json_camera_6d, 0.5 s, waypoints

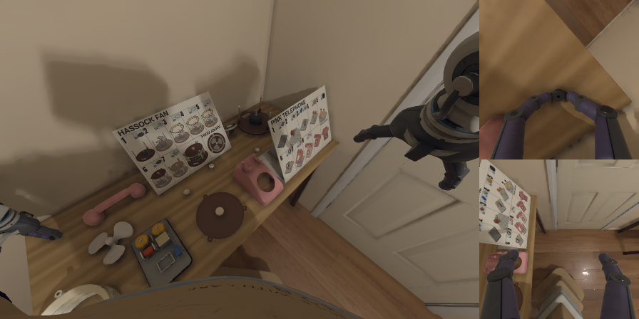R 298 -2 317, 40 29 87, 64 59 -49, 126, tips 0 -74 146, 0 74 147. L -677 275 608, 0 64 77, -100 -1 1, 24, tips 0 20 146, 0 -20 147. Base. Camera 1461, 0 -64 -77
{"right": {"position": [0.298, -0.002, 0.317], "rotation": [0.652, -0.757, -0.053, 0.643, 0.588, -0.492], "gripper": 0.126, "thumb": [0.000, -0.074, 0.146], "index": [0.000, 0.074, 0.147]}, "left": {"position": [-0.677, 0.275, 0.608], "rotation": [-0.009, 0.766, -0.642, -1.000, -0.005, 0.007], "gripper": 0.024, "thumb": [0.000, 0.020, 0.146], "index": [0.000, -0.020, 0.147]}, "base": [0.000, 0.000, 0.000]}

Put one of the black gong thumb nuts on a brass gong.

{"right": {"position": [0.298, -0.001, 0.316], "rotation": [0.652, -0.757, -0.053, 0.642, 0.588, -0.492], "gripper": 0.126, "thumb": [0.000, -0.074, 0.146], "index": [0.000, 0.074, 0.147]}, "left": {"position": [-0.677, 0.278, 0.611], "rotation": [-0.008, 0.767, -0.642, -1.000, -0.006, 0.005], "gripper": 0.001, "thumb": [0.000, 0.003, 0.140], "index": [0.000, 0.005, 0.137]}, "base": [0.000, 0.000, -0.001]}
